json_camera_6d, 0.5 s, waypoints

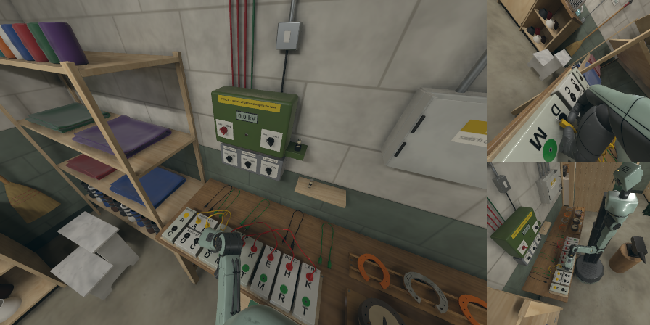R -137 394 765, 12 59 80, -91 -25 33, 0, tips 22 41 129, 25 68 130, 8 53 89, -13 49 79. Base. Head -62 38. Camera 839, 0 -79 -62
{"arm": {"position": [-0.137, 0.394, 0.765], "rotation": [-0.397, 0.768, -0.503, -0.910, -0.255, 0.328], "gripper": 0.000, "thumb": [0.022, 0.041, 0.129], "index": [0.025, 0.068, 0.130], "middle": [0.008, 0.053, 0.089], "ring": [-0.013, 0.049, 0.079]}, "base": [0.000, 0.000, 0.000], "head": [-1.083, 0.664]}

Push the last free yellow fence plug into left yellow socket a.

{"arm": {"position": [-0.139, 0.363, 0.742], "rotation": [-0.399, 0.771, -0.497, -0.908, -0.255, 0.332], "gripper": 0.000, "thumb": [0.023, 0.047, 0.126], "index": [0.026, 0.061, 0.128], "middle": [0.008, 0.053, 0.085], "ring": [-0.013, 0.049, 0.075]}, "base": [0.000, 0.000, -0.001], "head": [-1.082, 0.664]}
